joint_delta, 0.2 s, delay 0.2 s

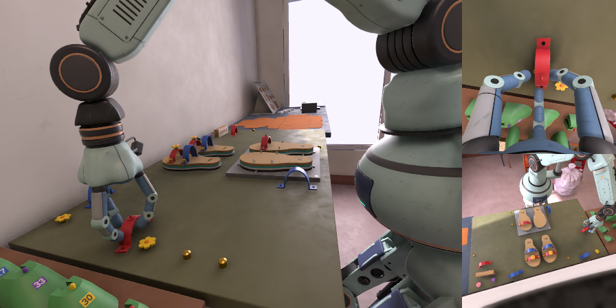R joints -31 44 85 -7 43 -127, 472 300 30, 1 0 -100, -96 29 0, 32, tips 0 -24 146, 22 12 146, -20 12 146. Torso joints 261. Base. Camera 161 571 254, 33 -90 -29, -94 -32 -8

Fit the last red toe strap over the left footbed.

R501495503500502491504t500498500i501501500m498501501 B500500500
